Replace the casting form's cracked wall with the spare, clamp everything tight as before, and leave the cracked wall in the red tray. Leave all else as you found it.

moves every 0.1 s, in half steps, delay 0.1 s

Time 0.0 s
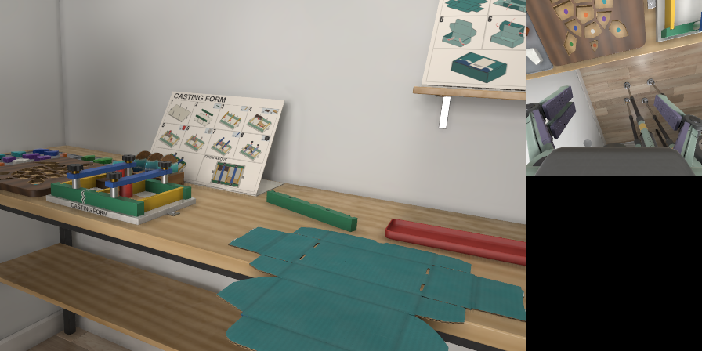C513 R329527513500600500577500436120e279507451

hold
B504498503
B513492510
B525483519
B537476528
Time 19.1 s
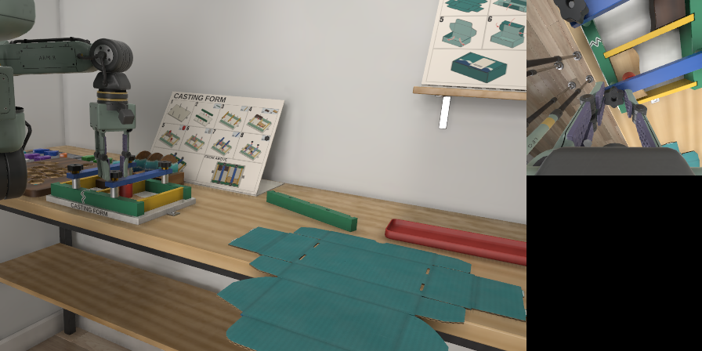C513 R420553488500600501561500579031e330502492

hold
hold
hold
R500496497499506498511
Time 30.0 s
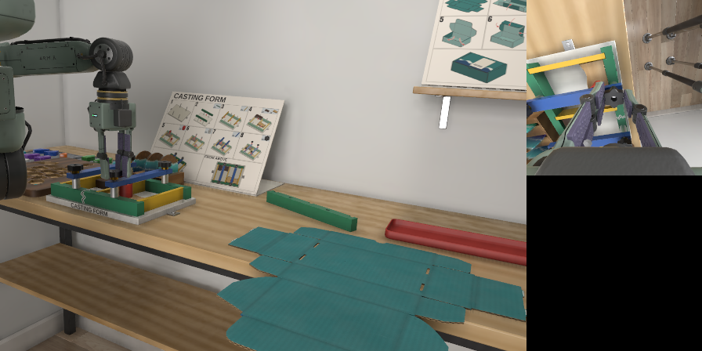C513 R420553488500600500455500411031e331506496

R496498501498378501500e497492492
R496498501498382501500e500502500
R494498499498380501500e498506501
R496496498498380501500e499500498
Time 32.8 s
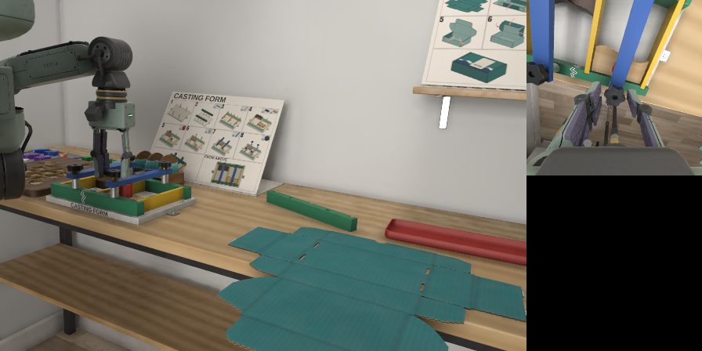C513 R420553488500600500596500471042e334516502

R500500500500608500500e502504503
R500500500500608500500e501500502
R500502500500608500500e500498500
R499502498500606500500e499498498
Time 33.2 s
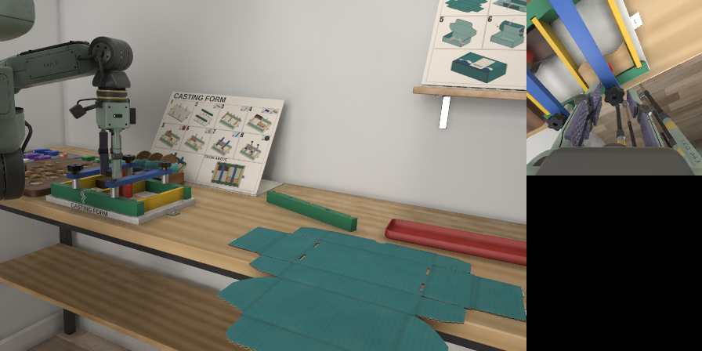C513 R420553488500600500547500412042e334515502

R500500500500610500500e500500500
R500500500500608500500e498494497
R500500500500600500500e500504503
R500500500500564500500
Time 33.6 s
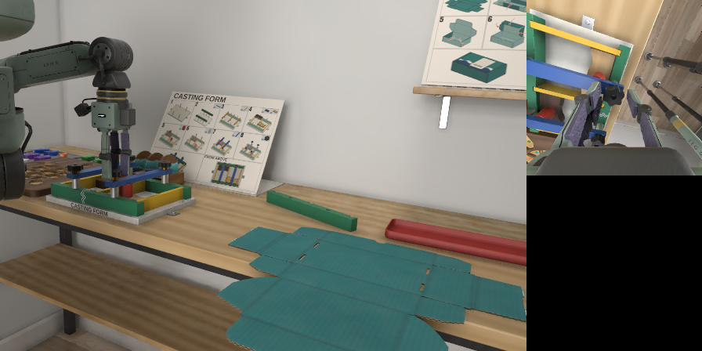C513 R420553488500600500472500404042e334515502

R500500500500526500500
hold
hold
R500500500500492500460
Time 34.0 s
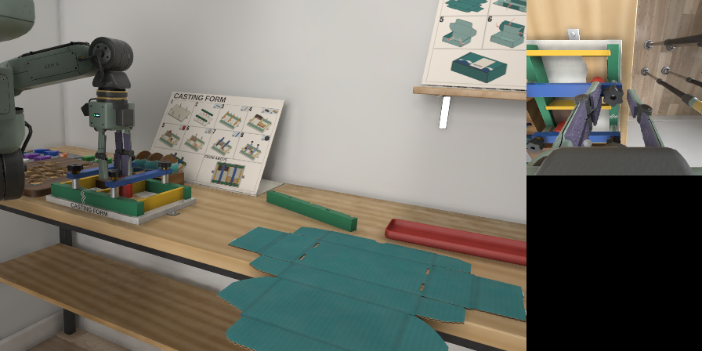C513 R420553488500600500453500412042e334517503

R500500500500480500460e492484489
R500500500500444500460
R500500500500404500461e478434451
R499498498500382500500e482444456
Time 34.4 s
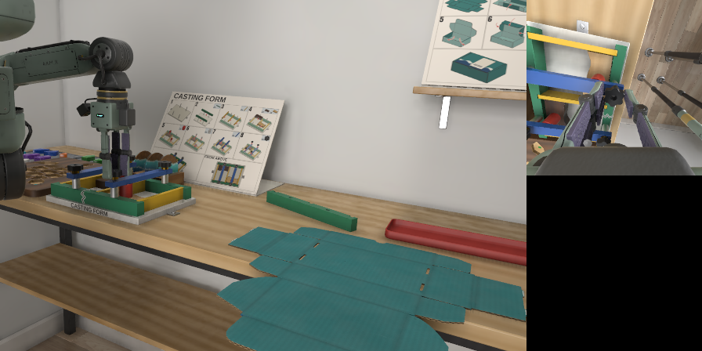C513 R420553488500600500490500401032e332509498

R499498498500378500500e491478482
R499498498500380500500e499498498
R499498498500382500500e499498498
R499498498498380501500e500496497
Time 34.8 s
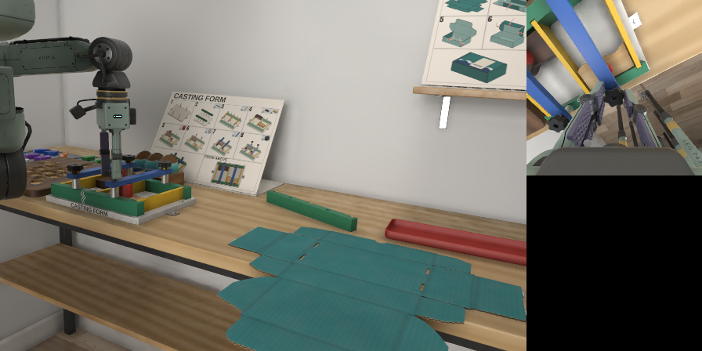C513 R420553488500600500562500422031e331506495

R499496498498380501500e501504504
R499496498498380501500e501504504
R499496498498380501500e497498500
R499496498500380500500e498492494
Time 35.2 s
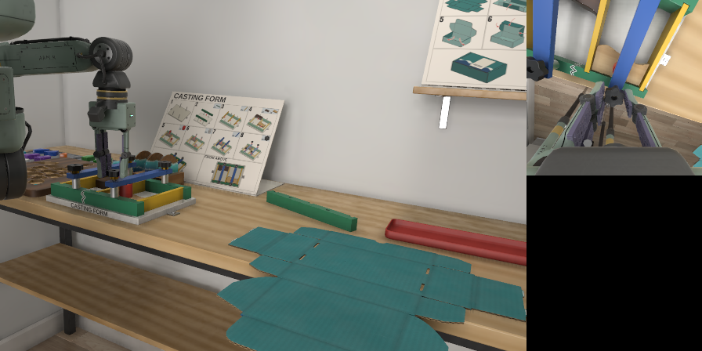C513 R420553488500600500600500496031e331506496

R499496498500386500500e498496497
R499496498498426501500
hold
R499498498500496500500
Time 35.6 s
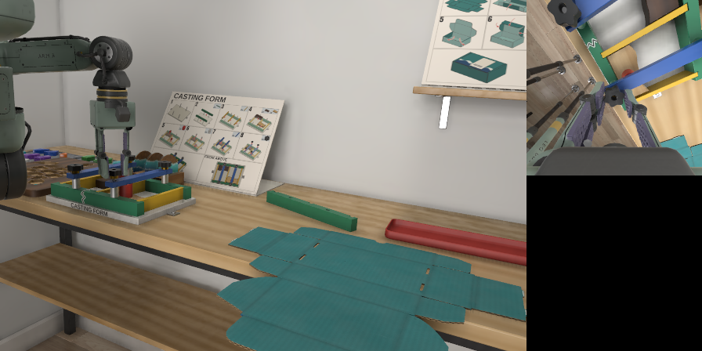C513 R420552488500600500582500558031e331505495

hold
hold
R499480498498504501500
R503460498498514501500
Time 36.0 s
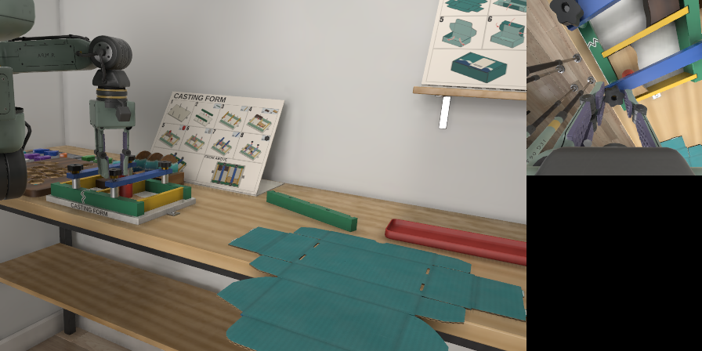C513 R420552488500600501581500558031e331504494

R525458493500548500500
R547468492500582500500
R562482488500604500500
R566496488500610500500
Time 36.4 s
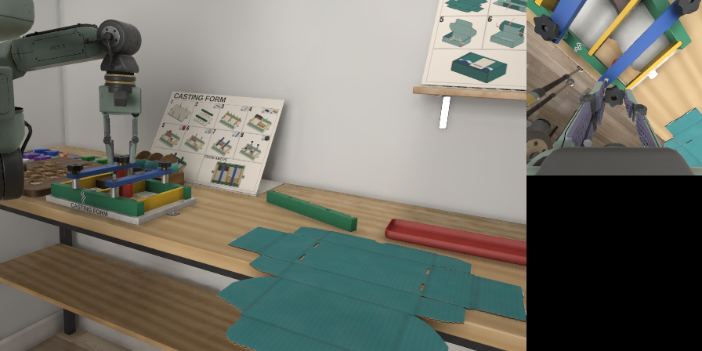C513 R426544487500600500598500520031e338505501

R565514486500612500500e594542561
R562528488500610500500e577524539
R557538489500612497500e559516525
R552546488500612497500e547516519
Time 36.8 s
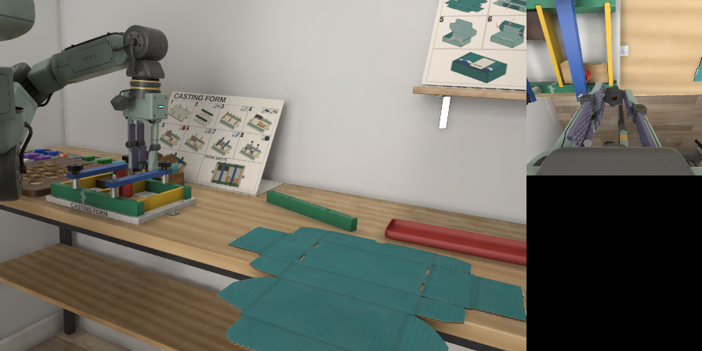C513 R440547484499600500582501443031e358513513

R547552489500612497500e544516514
R546554490499612498500e546526518
R541552491499610498500e542526516
R538556494500606497500e542536516
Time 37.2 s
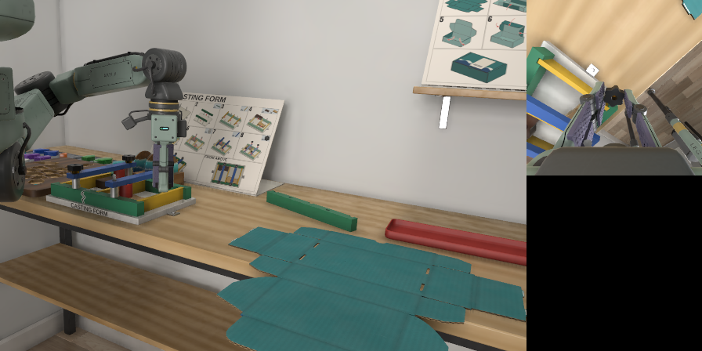C513 R450558482500600499513499401031e368517517

R528560494502588499500e530532513
R519560495502568499500e515516506
R509550498502538499500e502510503
R502536499e497512502
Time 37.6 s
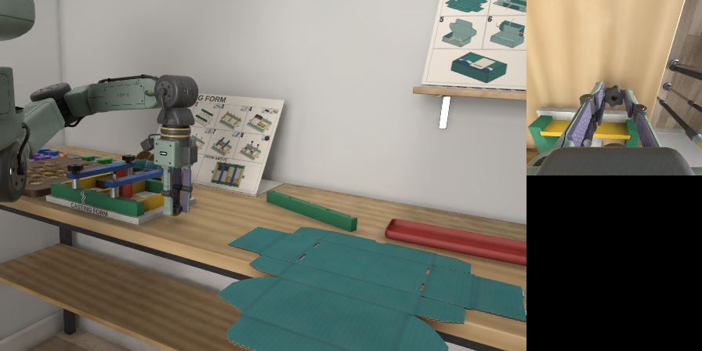C513 R456572481500600500454500411031e375523520

R500518500
hold
R500500500500500500500
hold
R498500501500500500517
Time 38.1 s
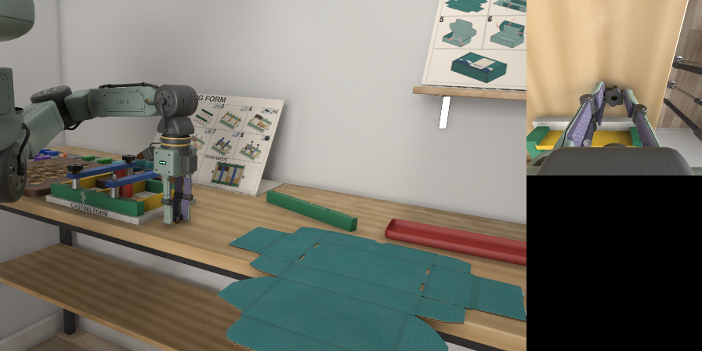C513 R456574481500600500454500411031e375524520

hold
R500500500
hold
hold
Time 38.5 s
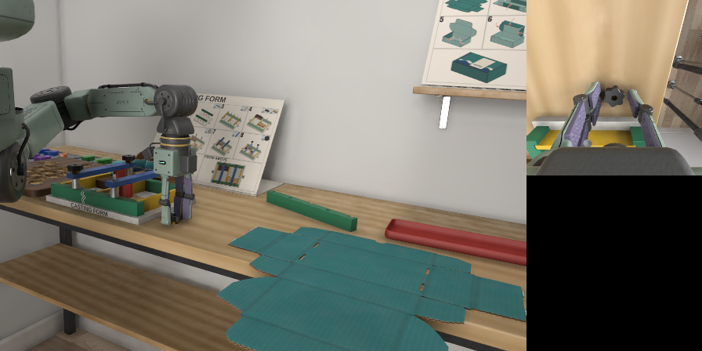C513 R455574481500600500454500411048e375524520

hold
R500498500
R500480500
R498458504500502500500
R486436518500510500500
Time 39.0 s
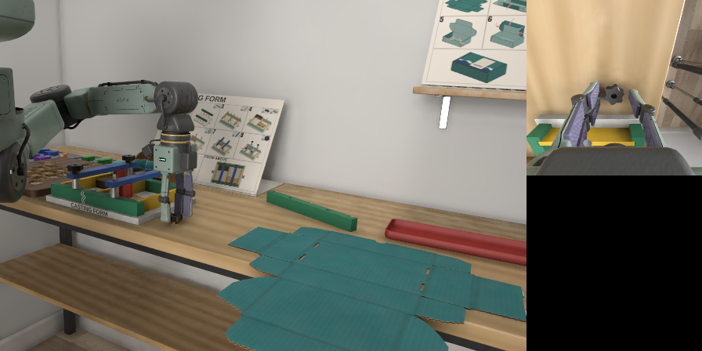C513 R455570481500600500453500412048e375522520

R472422536498520501500e463476491
R462418552498534501500e444462482
R458424560500548500500e435454474
R452432566500564500500e436470476
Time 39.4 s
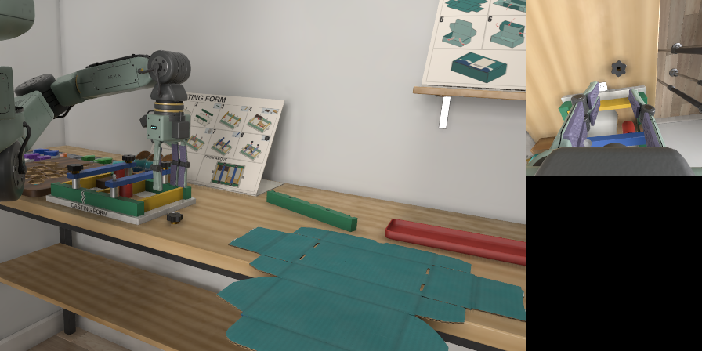C513 R449556489500600500438500422048e368518518

R447442573500574500500e440484478
R443464581500580500500e435488474
R440484586501584502500e430482468
R437496586503584500500e435486467
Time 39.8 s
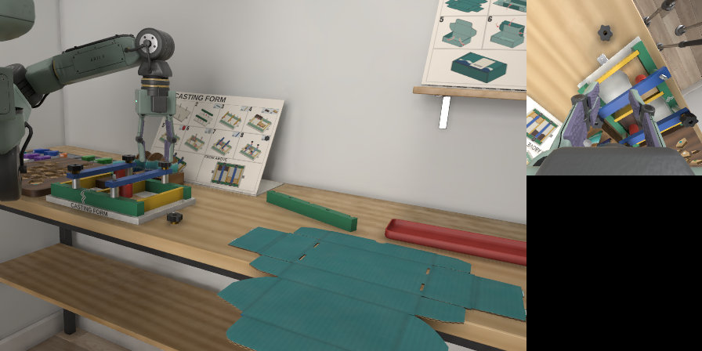C513 R436545507500600499404500472048e350512510

R437500588502586499500e441494469
R435500590500586500500e451508479
R438500587501584502500e461506482
R439504584503582500500e466498478
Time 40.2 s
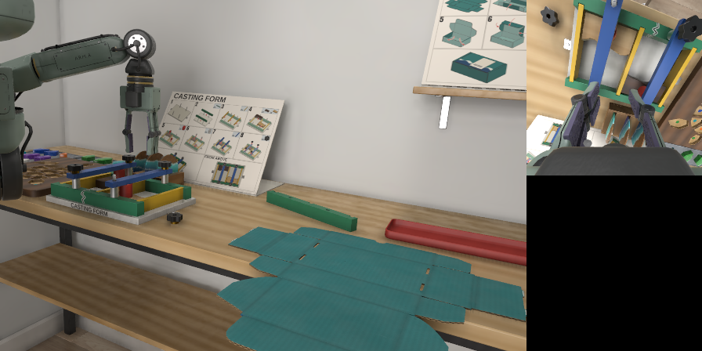C513 R422545526500600499406500533048e340513505

R442506582503576500500e471502482
R454516565502564499500e481518495
R470530543500552500500e486532505
R486540521501536502500
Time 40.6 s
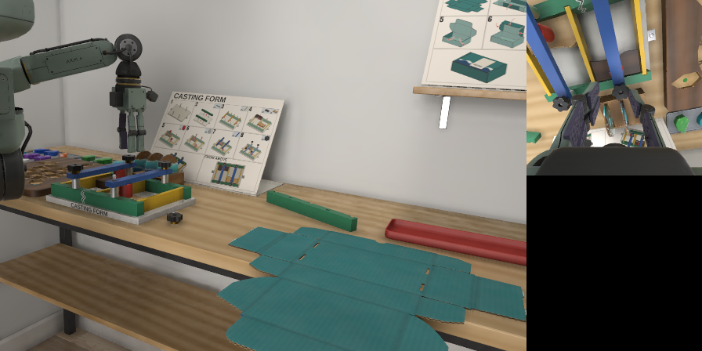C513 R412548540500600499431501572048e335516504

R498540507503522500500
R502526499
hold
hold
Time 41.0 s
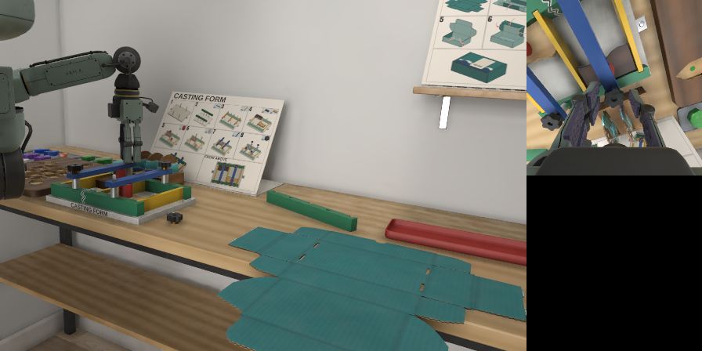C513 R412554540500600500438500579048e334521504

R500500500
R501500502500500500460
R501500502500500500460
R503502500500498500460
R503502500500488500500
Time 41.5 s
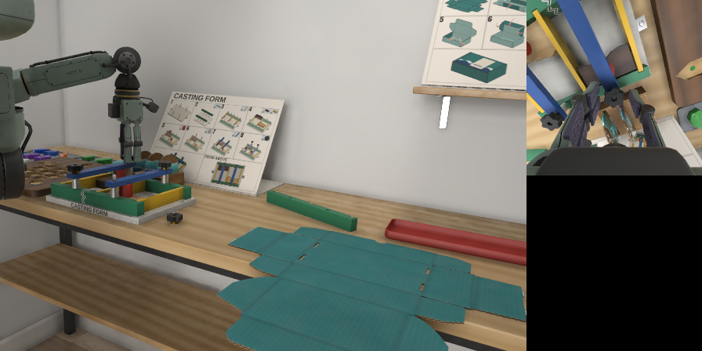C513 R412554541500600500438500578048e334521504

R501500502500472500500e502486496
R500498500500436500500
R500498500500402500460e496466485
R500498500500384500465e499458483
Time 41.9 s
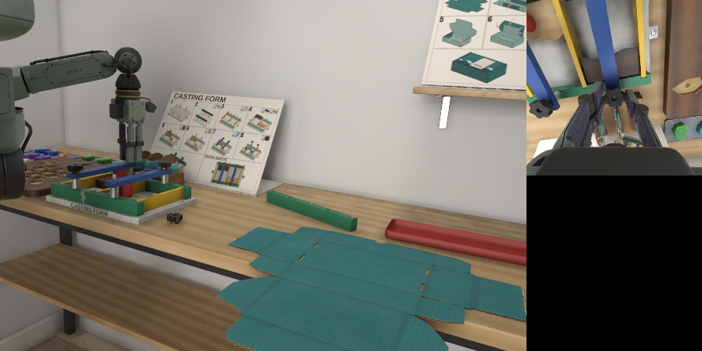C513 R412554541500600500416500554032e334518504

R500498500500382500500e500456480
R500498500500380500500e503456480
R500498500500382500500
R500498500500380500500e500486493
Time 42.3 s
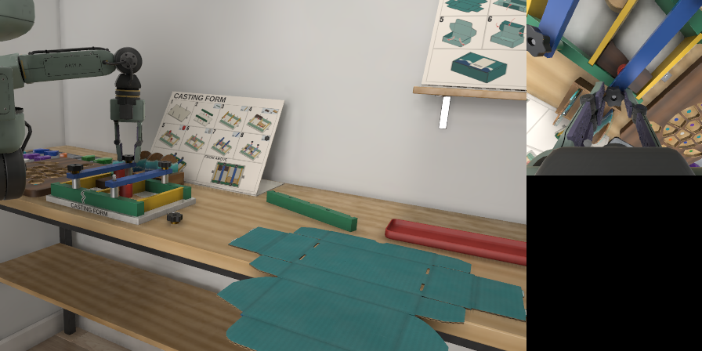C513 R412554541500600500408500461031e334508499

R500498500500380500500
R500498500500382500500e502496499
R500498500500380500500e501506504
R501498502500378500500
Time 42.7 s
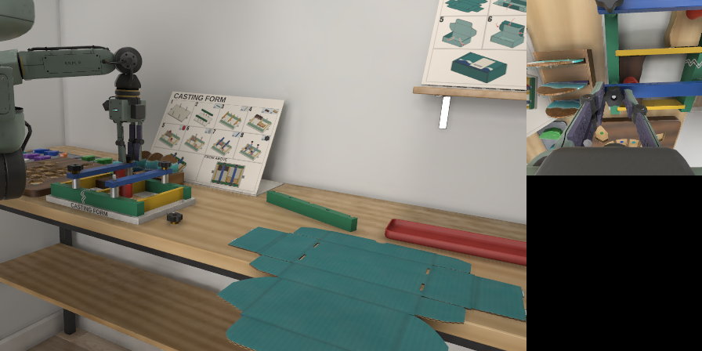C513 R412554541500600500460500409031e334507498

R501498502500380500500e501506504
R501496502500382500500
R501496502500382500500e501502502
R501496502500382500500
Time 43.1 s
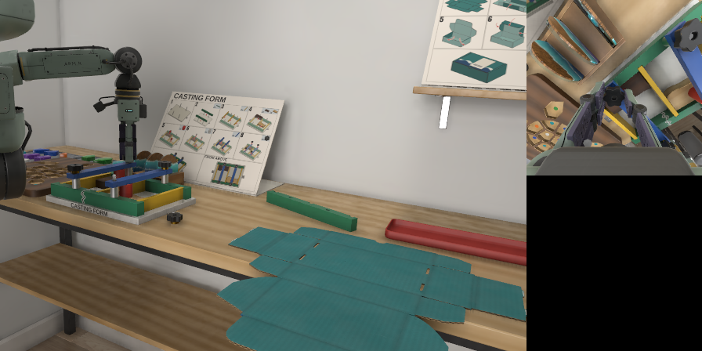C513 R412554541500600500554500416031e334507499

R501496502500380500500e501502502
R498496501500380500500
R498496501500382500500e500500500
R498496501500382500500e500506503
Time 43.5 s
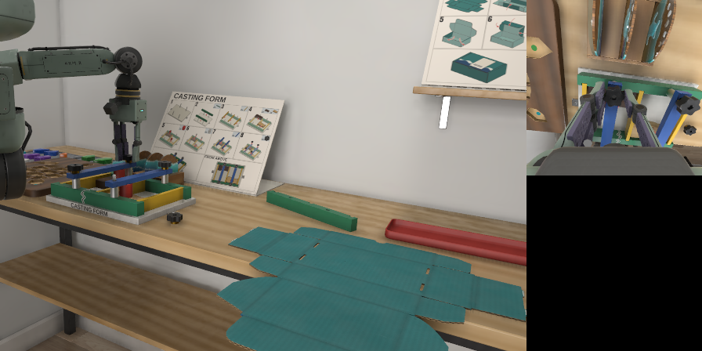C513 R412554541500600500599500487031e334507498

R498496501500380500500e501502502
R498496501500382500500e500504503
R498496501500380500500
R498496501500382500500e502496499
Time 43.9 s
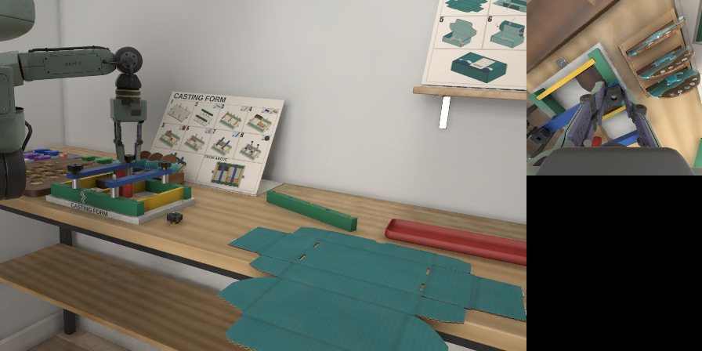C513 R412554541500600500574500568031e334507498

R498494501500382500500e500496497
R500494500500382500500
R500494500500388500500e502486493
R499494498500428500500
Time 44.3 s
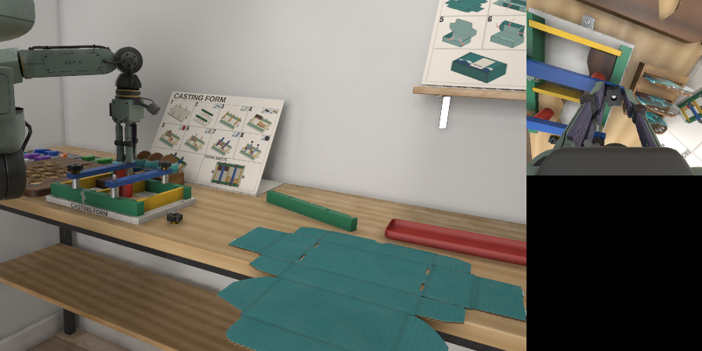C513 R412554541500600500507500600031e334506498

R499494498500474500500e500504503
hold
hold
R500494500500506500511
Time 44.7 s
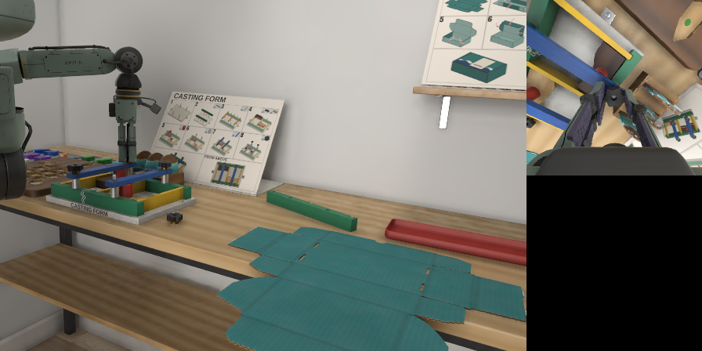C513 R412554541500600500486500599031e334506498

R500494500500518500500
R499494498500558500500
R499498498500596500500e498536517
R500504500500614500500
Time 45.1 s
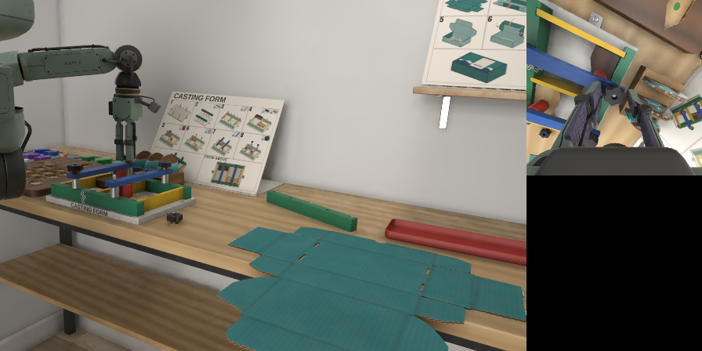C513 R412553541500600501515499599042e334508499

R500502500500620500500e502540519
R500500500500620500500e503514508
R500500500500620500500e502504503
R500502500500618500500e502504503
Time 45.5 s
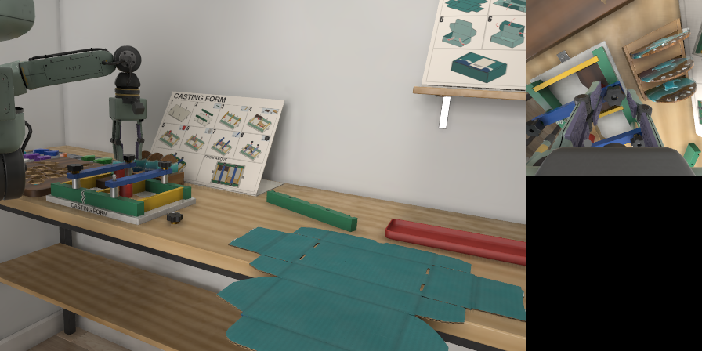C513 R412553541500600500585500552042e334515502

R500502500500620500500e501502502
R500502500500620500500e499498498
R500500500500620500500e500498500
R500500500500620500500e500498500
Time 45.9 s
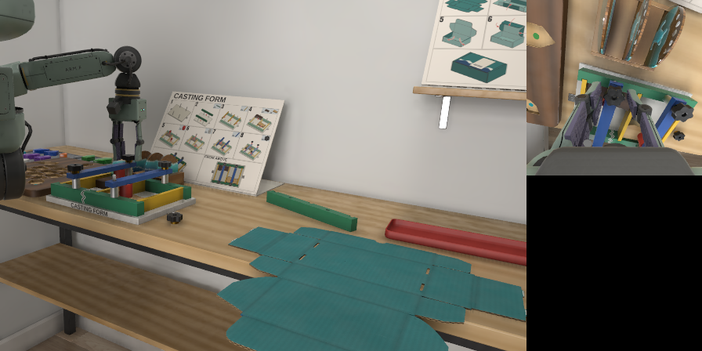C513 R412554541500600500595500468042e334516502

R500500500500620500500e500500500
R500500500500620500500e500500500
R500500500500622500500e503498500
R500500500500618500500e500508503
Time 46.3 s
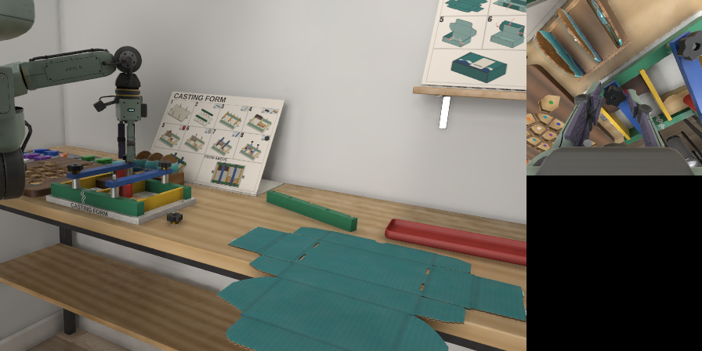C513 R412554541500600500526500403042e334516503

R500500500502622499500e500500500
R500500500502620499500e500502500
R500500500500622500500e500494497
R500502500500618500500e501502502
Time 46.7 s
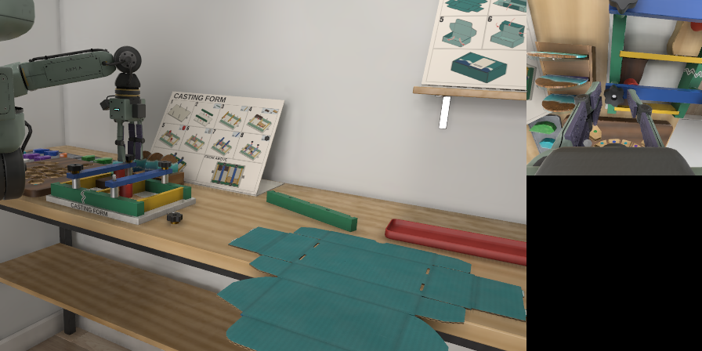C513 R412554541500600500442500419042e334516503

R500500500500620500500e498494497
R500500500500622500500e501502502
R500500500500620500500e500494497
R500502500500618500500e500506503
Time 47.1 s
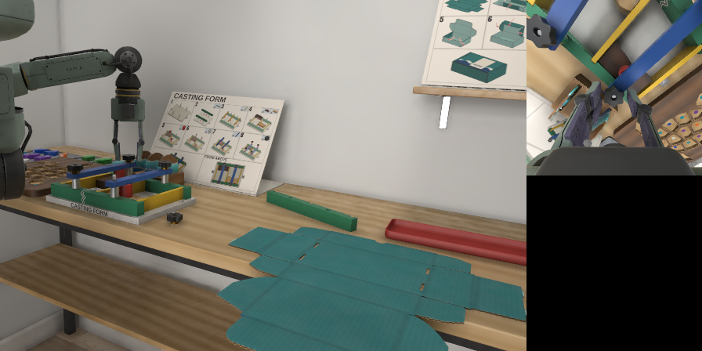C513 R412554541500600500400500493042e334516503

R500500500500618500500e499498498
R500500500500618500500e498504501
R500500500500612500500e500518507
R500500500500570500500
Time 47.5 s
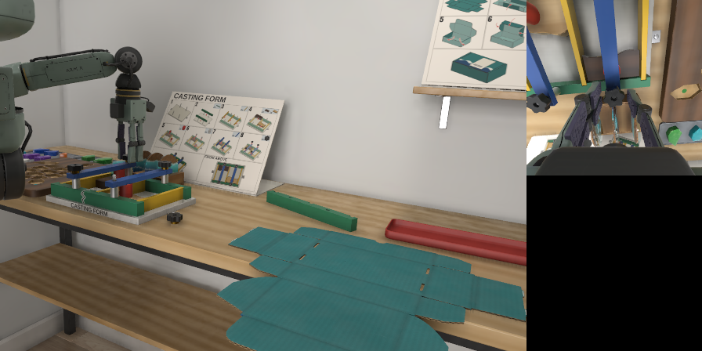C513 R412554541500600500429500571042e334517503

R500502500500526500500
hold
hold
R500500500500494500460
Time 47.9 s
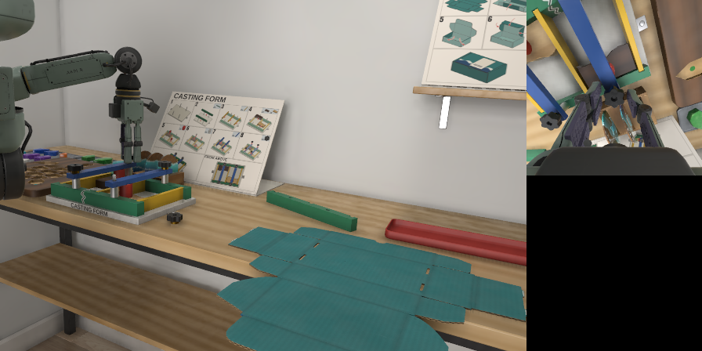C513 R412554541500600500438500578042e334519504

R500500500500482500460
R500498500500442500460e498480491
R500498500500404500500e498464484
R500498500500384500500e497458480
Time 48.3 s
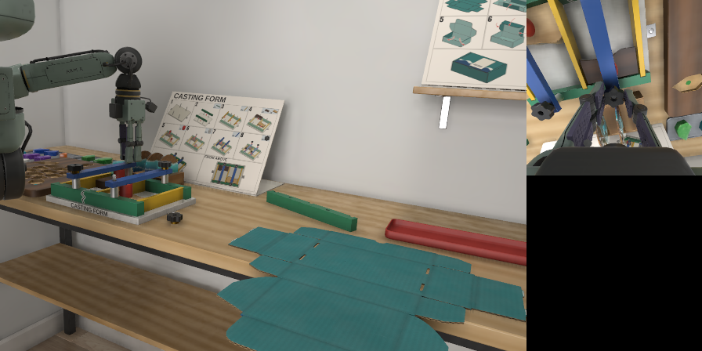C513 R412554541500600500413500549032e334515502

R500498500500378500500e500456480
R500498500500380500500
R501498502500378500500e500480490
R501498502500380500500
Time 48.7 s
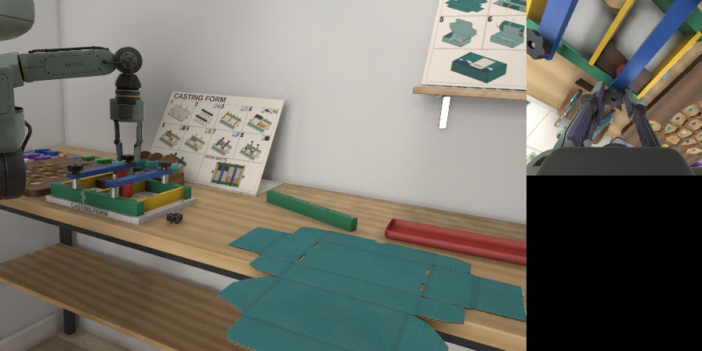C513 R412554541500600500406500465031e334508499

R501498502500378500500e500500500
R501496502500380500500
R501496502500382500500e501500502
R500496500500380500500e502504503
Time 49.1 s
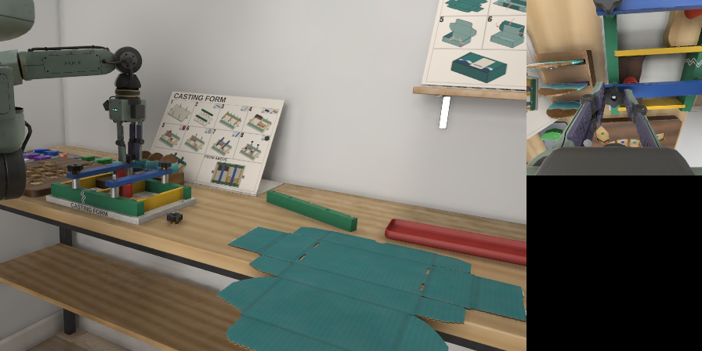C513 R412554541500600500458500409031e334507498

R498496501498378501500e501502502
R498496501498380501500e502504503
R498496501498380501500
R498496501498382501500e501498502
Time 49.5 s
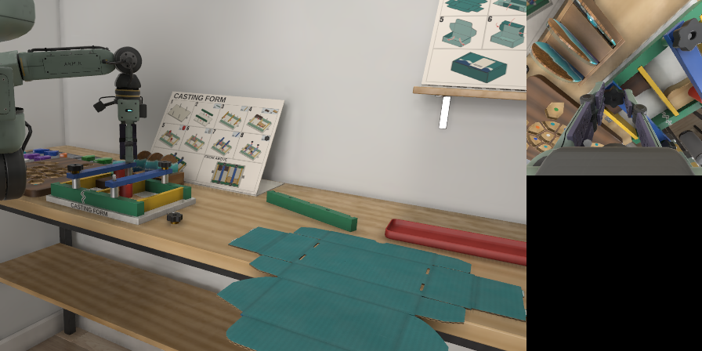C513 R412554541500600500543500410031e333508499

R498496501498378501500e503496500
R498496501498378501500e504504505
R498496501500378500500e501502502
R500496500500382500500e501502502
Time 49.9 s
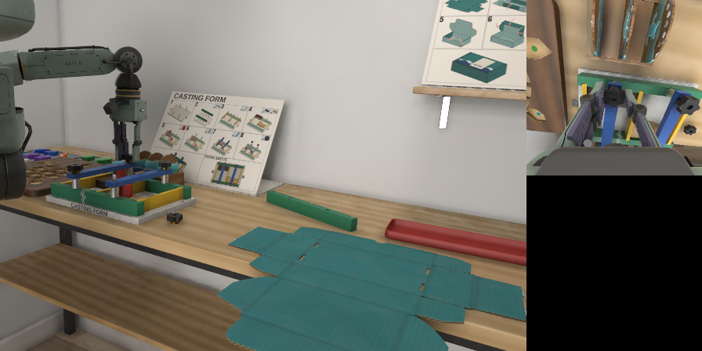C513 R412554541500600500599500487031e334508499

R500494500500382500500e500494497
R499494498500378500500e502496499
R499494498500380500500e497502500
R499494498500380500500e502496499
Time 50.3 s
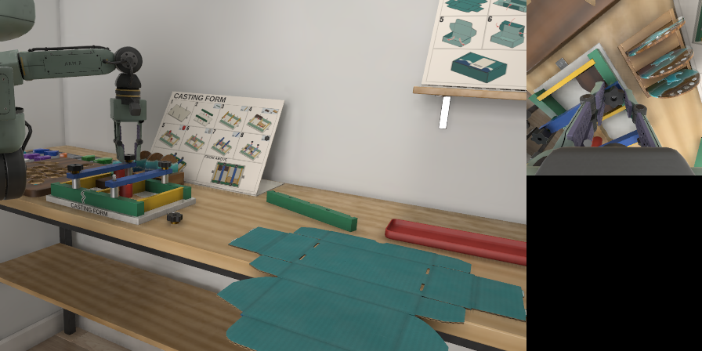C513 R412554541500600500581500559031e334507498

R500494500500380500500e502496499
R500494500500380500500e500492497
R500494500500388500500
R500494500500426500500
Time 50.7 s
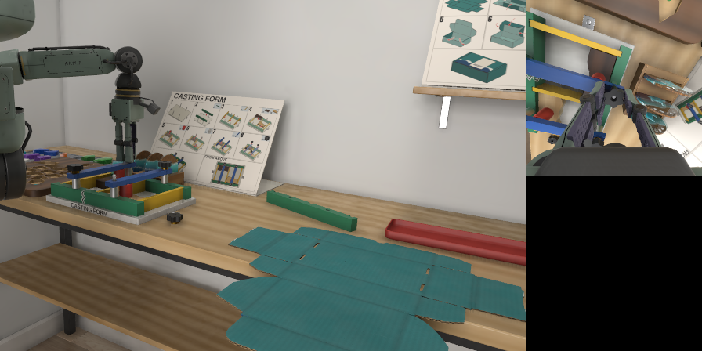C513 R412554541500600500507500600031e334507498

hold
R500494500500496500500
hold
R500494500500502500511
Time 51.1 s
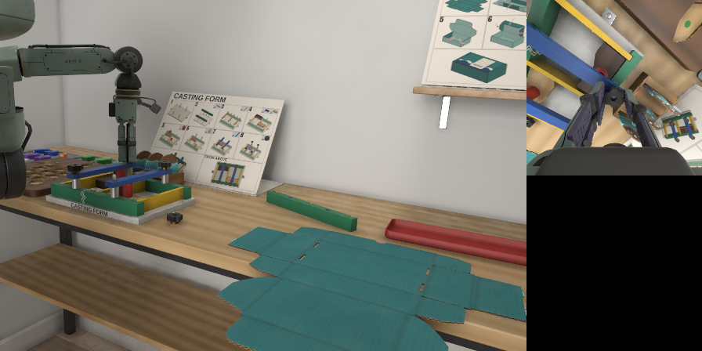C513 R412554541500600500485500599031e334504497

R500494500500506500500
R500494500500518500500
R500502500500556500500
R500504500500596500500e498536517
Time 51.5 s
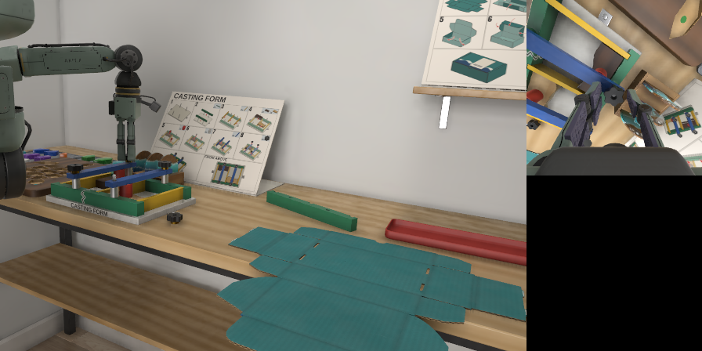C513 R412553541500600501503499600042e334507498

R500502497500618500500
R499500498498618501500e500542520
R500502500498620501500
R500502500500620500500e502512506
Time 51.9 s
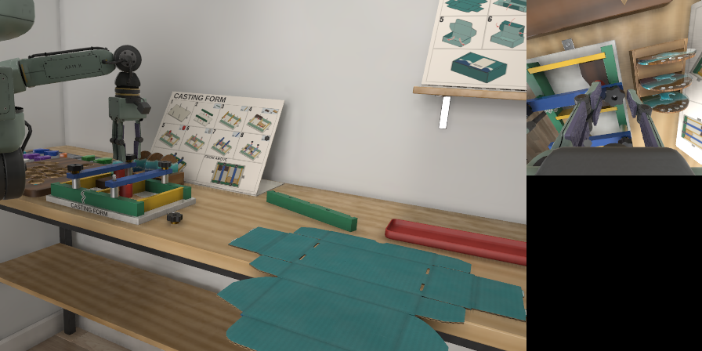C513 R412553541500600500571500570042e334514501

R500502500500618500500e500502500
R500498500500620500500e500492497
R501500502500622500500e502504503
R500502500500618500500e502494499
